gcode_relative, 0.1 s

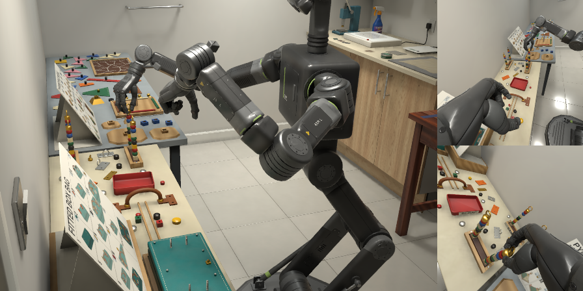R 610 -367 191, 0 0 -100, 77 64 0, 14, tips 15 31 124, 24 60 126, 7 61 125, -10 43 56, -22 42 51. L 431 202 375, -27 -28 -92, -76 65 2, 29, tips 15 -16 124, 15 -78 125, 6 -44 74, -10 -41 66, -22 -39 59. Base. Camera 525 1438 826, -14 -90 -41, -99 15 1

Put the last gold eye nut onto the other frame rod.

T1 G91 G1 X0.1 Y-0.1 Z-1.5 A0.0 B0.0 C0.0 S0.0
T2 G91 G1 X0.0 Y0.0 Z0.0 A0.0 B0.0 C0.0 S29.5
